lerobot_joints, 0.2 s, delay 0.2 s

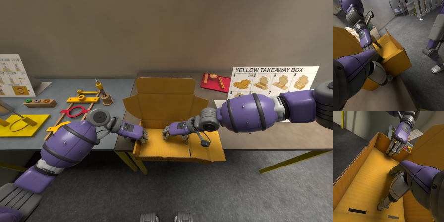R joints 108 41 -124 108 73 -17 -3, 410 -49 796, 1 3 -100, 24 97 4, 96, tips 16 -9 124, 21 104 125, 5 103 126, -13 107 122. L joints 40 39 -26 105 78 -79 -63, 393 129 806, 1 -9 -100, 4 100 -8, 4, tips 16 -39 123, 21 -57 124, 5 -58 123, -12 -58 121. Torso joints 440. Base. Head -1 50. Camera 160 -1 1320, 65 -1 -76, -1 -100 0
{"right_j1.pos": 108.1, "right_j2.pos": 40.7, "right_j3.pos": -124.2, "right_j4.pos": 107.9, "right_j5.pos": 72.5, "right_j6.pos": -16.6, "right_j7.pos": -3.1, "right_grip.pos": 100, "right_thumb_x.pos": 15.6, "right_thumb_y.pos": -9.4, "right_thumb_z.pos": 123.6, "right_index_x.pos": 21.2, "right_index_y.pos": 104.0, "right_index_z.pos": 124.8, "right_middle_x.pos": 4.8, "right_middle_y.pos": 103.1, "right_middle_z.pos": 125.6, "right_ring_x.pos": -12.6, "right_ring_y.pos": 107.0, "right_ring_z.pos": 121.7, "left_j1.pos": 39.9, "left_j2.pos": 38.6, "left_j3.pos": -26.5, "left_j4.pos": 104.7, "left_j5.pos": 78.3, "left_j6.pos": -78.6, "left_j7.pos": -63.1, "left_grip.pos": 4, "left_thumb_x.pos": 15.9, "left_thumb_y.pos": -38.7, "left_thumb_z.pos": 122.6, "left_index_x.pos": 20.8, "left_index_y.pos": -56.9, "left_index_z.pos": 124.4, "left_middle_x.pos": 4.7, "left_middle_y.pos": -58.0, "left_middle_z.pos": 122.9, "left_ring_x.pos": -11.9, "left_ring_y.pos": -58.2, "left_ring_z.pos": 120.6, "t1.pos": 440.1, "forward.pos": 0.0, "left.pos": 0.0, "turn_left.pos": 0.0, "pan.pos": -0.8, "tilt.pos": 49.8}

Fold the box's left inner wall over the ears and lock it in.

{"right_j1.pos": 106.9, "right_j2.pos": 40.3, "right_j3.pos": -124.4, "right_j4.pos": 107.0, "right_j5.pos": 72.3, "right_j6.pos": -15.8, "right_j7.pos": -3.3, "right_grip.pos": 100, "right_thumb_x.pos": 17.6, "right_thumb_y.pos": -6.5, "right_thumb_z.pos": 124.6, "right_index_x.pos": 21.2, "right_index_y.pos": 105.4, "right_index_z.pos": 124.5, "right_middle_x.pos": 4.7, "right_middle_y.pos": 107.6, "right_middle_z.pos": 125.7, "right_ring_x.pos": -12.6, "right_ring_y.pos": 106.9, "right_ring_z.pos": 121.6, "left_j1.pos": 41.3, "left_j2.pos": 38.2, "left_j3.pos": -27.8, "left_j4.pos": 105.2, "left_j5.pos": 76.2, "left_j6.pos": -79.4, "left_j7.pos": -61.0, "left_grip.pos": 0, "left_thumb_x.pos": 15.9, "left_thumb_y.pos": -39.7, "left_thumb_z.pos": 122.7, "left_index_x.pos": 21.6, "left_index_y.pos": -56.9, "left_index_z.pos": 124.4, "left_middle_x.pos": 4.7, "left_middle_y.pos": -58.0, "left_middle_z.pos": 121.9, "left_ring_x.pos": -11.9, "left_ring_y.pos": -57.2, "left_ring_z.pos": 120.6, "t1.pos": 440.0, "forward.pos": -0.1, "left.pos": 0.1, "turn_left.pos": 0.0, "pan.pos": -0.8, "tilt.pos": 49.8}
